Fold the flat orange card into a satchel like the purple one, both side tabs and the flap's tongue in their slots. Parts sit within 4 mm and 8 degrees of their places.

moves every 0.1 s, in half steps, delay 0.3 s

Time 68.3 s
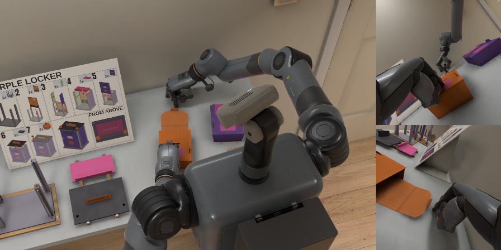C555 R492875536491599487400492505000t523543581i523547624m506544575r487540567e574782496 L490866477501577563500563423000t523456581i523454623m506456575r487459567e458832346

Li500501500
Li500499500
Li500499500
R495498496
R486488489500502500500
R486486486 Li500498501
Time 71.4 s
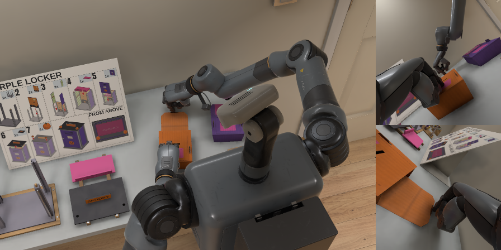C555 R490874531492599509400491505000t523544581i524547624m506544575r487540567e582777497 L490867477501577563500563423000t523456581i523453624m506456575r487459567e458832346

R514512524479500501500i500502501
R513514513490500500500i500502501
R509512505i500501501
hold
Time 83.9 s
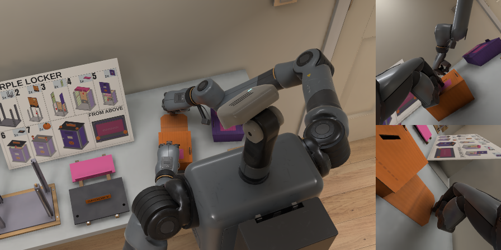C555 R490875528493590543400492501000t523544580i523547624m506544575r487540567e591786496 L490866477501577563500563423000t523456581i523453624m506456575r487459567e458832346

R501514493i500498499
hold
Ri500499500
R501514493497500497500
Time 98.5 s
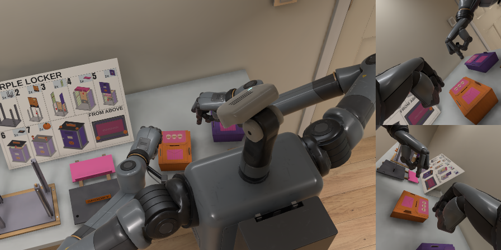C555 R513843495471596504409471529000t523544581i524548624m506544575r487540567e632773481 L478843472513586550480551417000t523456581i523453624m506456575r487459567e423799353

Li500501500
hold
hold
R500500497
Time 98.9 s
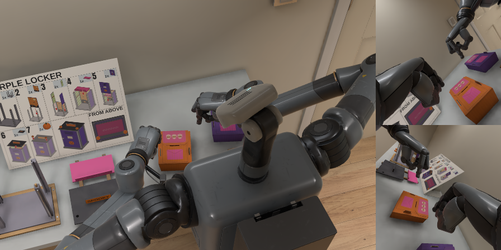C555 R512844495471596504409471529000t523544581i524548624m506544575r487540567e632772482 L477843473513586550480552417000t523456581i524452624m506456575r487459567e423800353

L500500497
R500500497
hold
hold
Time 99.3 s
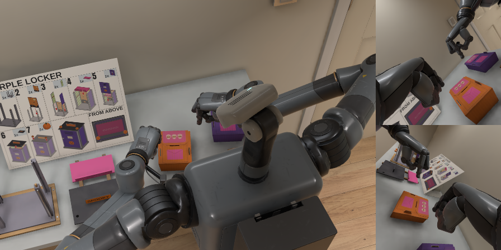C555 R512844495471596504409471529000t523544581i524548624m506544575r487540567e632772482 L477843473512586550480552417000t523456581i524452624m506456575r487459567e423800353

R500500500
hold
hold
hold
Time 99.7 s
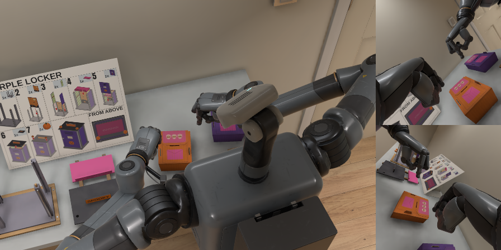C555 R512844494471596504409471529000t523544581i524548624m506544575r487540567e632772482 L478843472512586550480552417000t523456581i524452624m506456575r487459567e423799352

hold
hold
hold
hold
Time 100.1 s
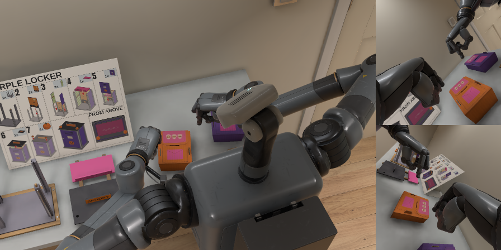C555 R512844494471596504409471529000t523544581i524548624m506544575r487540567e632772482 L478843472512586550480552417000t523456581i524452624m506456575r487459567e423799352

hold
hold
hold
hold
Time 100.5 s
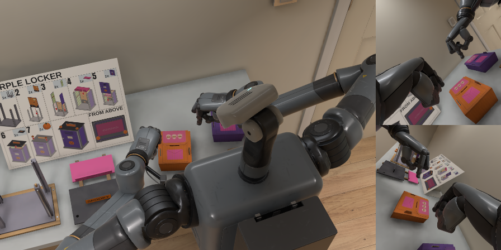C555 R512844494471596504409471529000t523544581i524548624m506544575r487540567e632772482 L478843472512586550480552417000t523456581i524452624m506456575r487459567e423799352

done
